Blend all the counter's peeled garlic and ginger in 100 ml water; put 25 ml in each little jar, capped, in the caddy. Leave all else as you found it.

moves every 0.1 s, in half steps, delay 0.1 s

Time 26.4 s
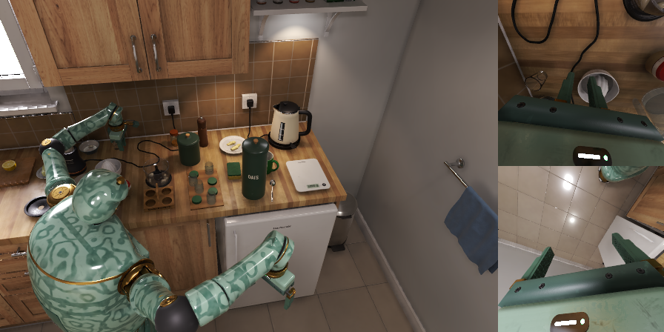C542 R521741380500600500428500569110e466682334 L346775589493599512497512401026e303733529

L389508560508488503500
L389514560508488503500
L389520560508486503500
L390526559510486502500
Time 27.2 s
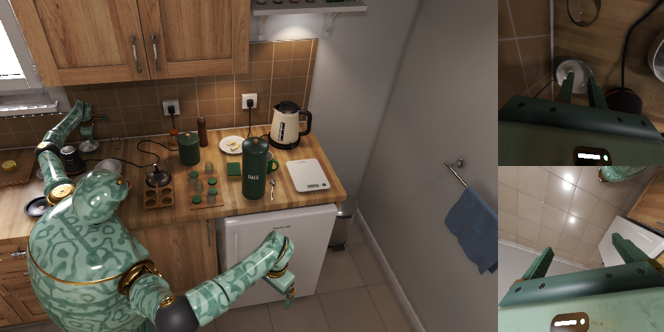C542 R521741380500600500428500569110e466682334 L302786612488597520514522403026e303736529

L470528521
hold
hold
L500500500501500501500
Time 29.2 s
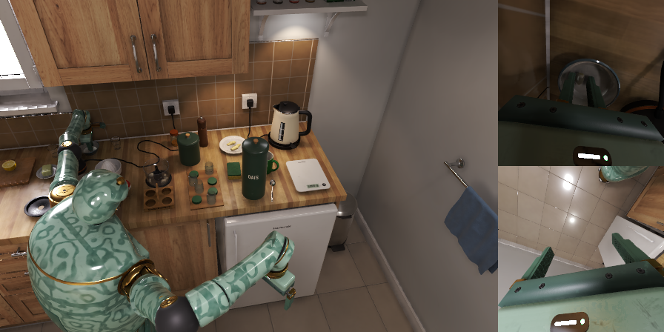C542 R521741380500600500428499569110e466682334 L297800614489598514516516403023e320741537

Le508500500
hold
L499506499
hold
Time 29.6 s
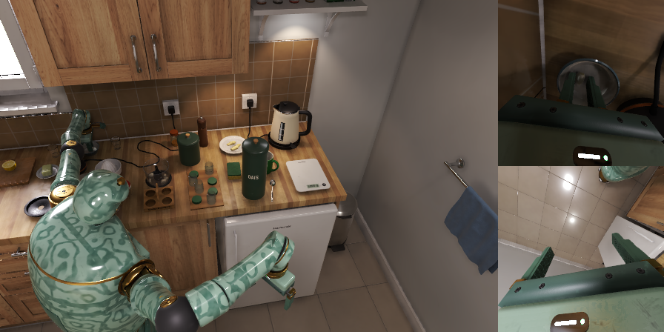C542 R521741380500600500428500569110e466683334 L297801614489599512516514402023e321741537

hold
L499502499500500500497
L499500499
L499500499500500500497
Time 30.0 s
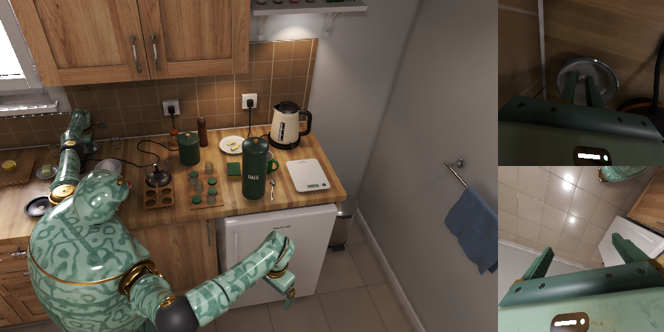C542 R521741380500600500428500569110e466683334 L297801614490599512516514402020e319741537

hold
L500498500500500500497
hold
hold
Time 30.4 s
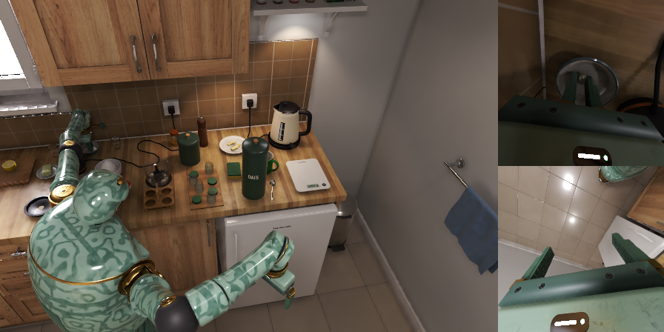C542 R521741380500600500428500569110e466683334 L297801614490599512516514402016e319741537

hold
L513466490499504501500
L529434481499508501500
L544420468499512501500
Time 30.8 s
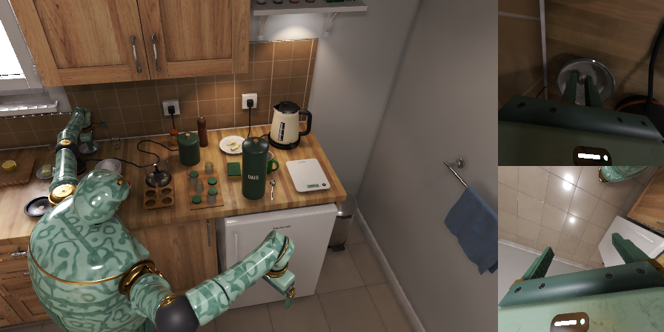C542 R521741381500600500428500569110e466683334 L300795612489599512513513402016e311737534

L571430456497516500500
L591440448494520500500
L601446444493524498500
L603450442493524498500
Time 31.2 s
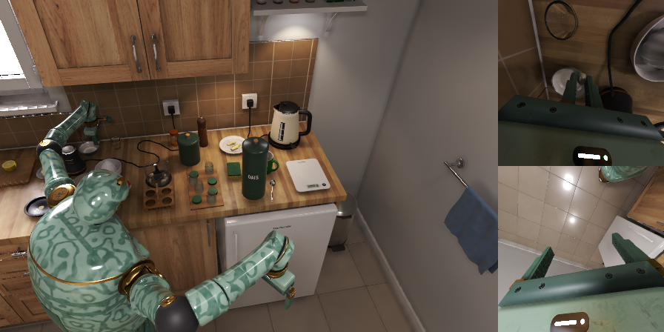C542 R521741380500600500428500569110e466683334 L317782603491599511500511401016e302733528

L607458438493524498500
L609470440494522500500
L613480438494524497500
L613488438494524497500
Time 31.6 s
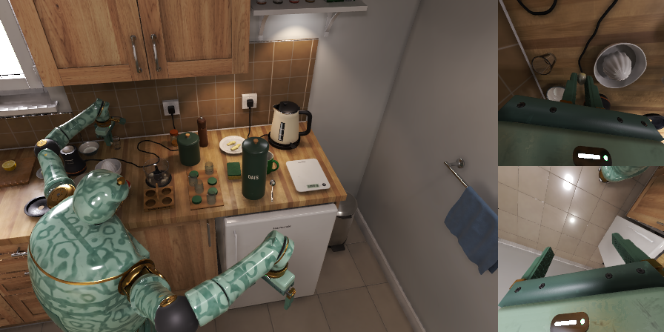C542 R521741380500600500428500569110e466683334 L340775591493599509484507402016e302732528

L614494437493524498500
L616498436493524498500
L616500436493524496500e541488522
L614500437493524496500e545484521
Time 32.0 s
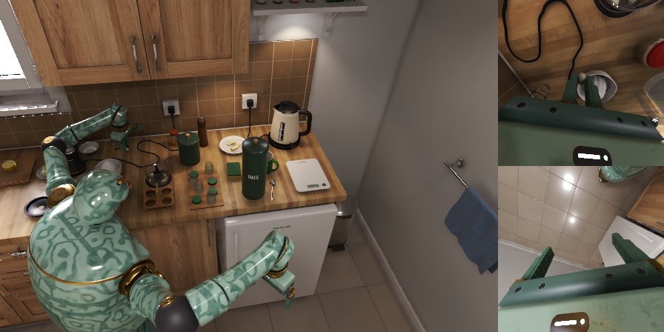C542 R521741380500600500428500569110e466683334 L363775578495600506467504406016e309730532

L613498438494524497500e556488524
L614498437494524497500e566494525
L614500437493522496500e569492522
L609508440493522496500e569498520
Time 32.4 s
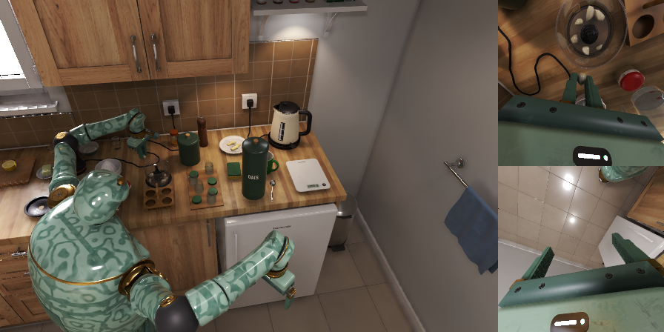C542 R521741380500600500428500569110e466683334 L387774566498600502452501412016e322728537

L593528446496520496500
L570534460497514497500
L534520481497506497500
L509506494499502499500
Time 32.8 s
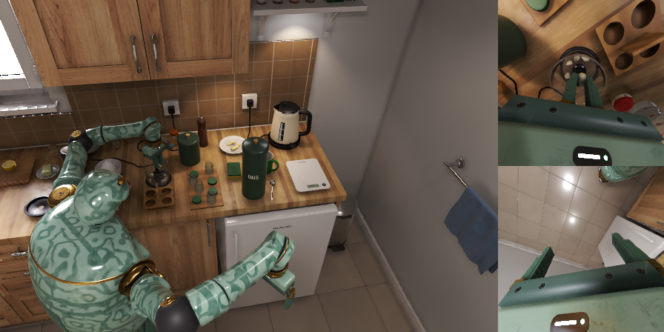C542 R521741380500600500428500569110e466683334 L401780558499600500443500418016e332730540

hold
hold
hold
hold
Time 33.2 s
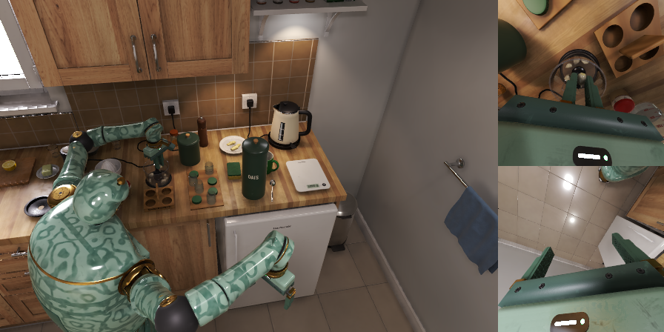C542 R521741380500600500428500569110e466683334 L401780558500600500443500418016e332730540

hold
hold
L499516499
L499532499
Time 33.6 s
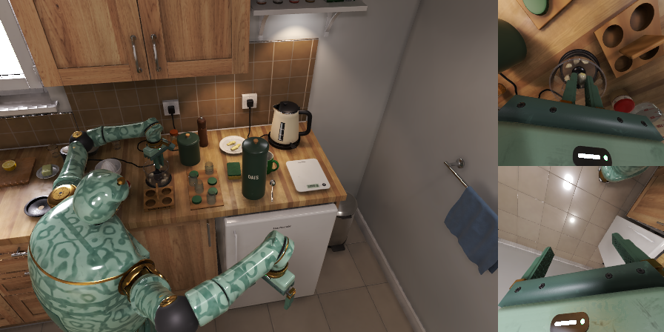C542 R521741380500600500428500569110e466683334 L401781558500600500443500418016e332731540

L499538499
L500530500
L500518500
hold
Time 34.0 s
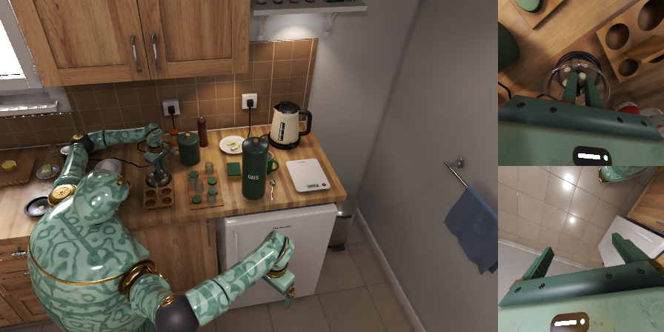C542 R521741380500600500428500569110e466683334 L401787558500600500443500418016e332734540

hold
hold
hold
L499498499500500500510
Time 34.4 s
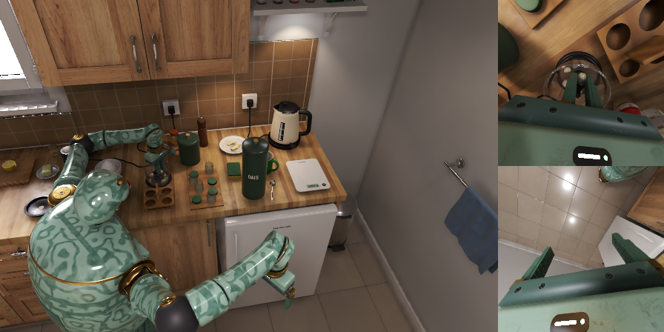C542 R521741380500600500428500569110e466683334 L401787558500600500443500418016e332734540

hold
hold
L500500500
hold
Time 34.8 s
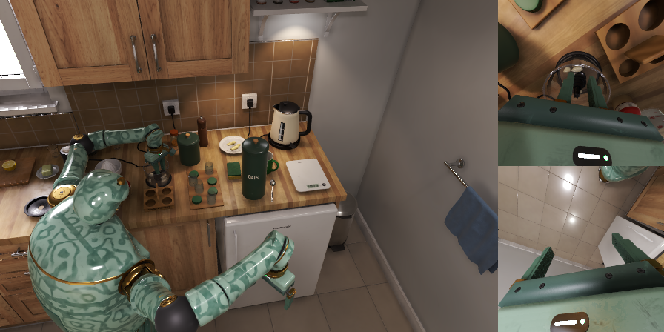C542 R521741380500600500428500569110e466683334 L401787558500600500443500418026e332734540

hold
L499490499
L501450496500494497500
L504404490502488493500
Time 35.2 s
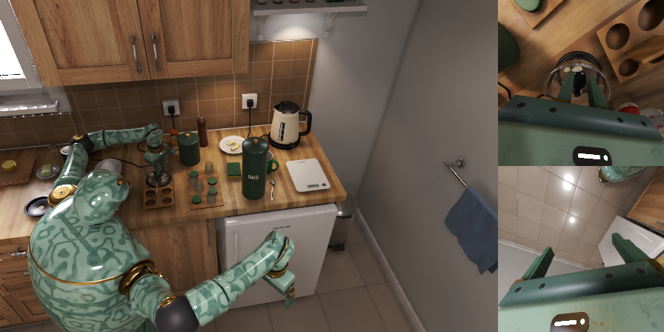C542 R521741380500600500428500569110e466683334 L401783557500600500444500417026e332732540

L509382475502478487500
L513384459499468484500
L515388452498462480500
L516390451496462479500
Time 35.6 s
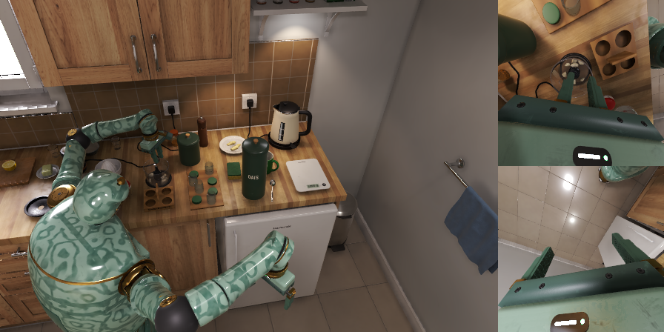C542 R521741380500600500428500569110e466683334 L404760551511599502463506407026e330725539

L516388448495462480500
L518388447495464480500
L518386447492464480500
L516386448490464479500
